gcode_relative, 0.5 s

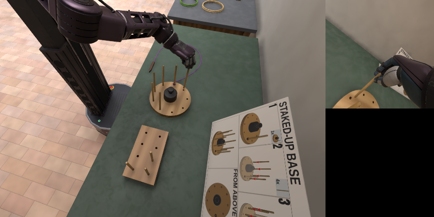R 585 -212 181, 24 -8 -97, 92 -29 26, 0, tips 12 35 104, 20 49 106, 6 44 105, -9 34 51, -18 34 47. Base. Camera 529 -703 628, -5 51 -86, 99 11 1

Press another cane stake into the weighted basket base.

G91 G1 X0.5 Y1.6 Z-8.7
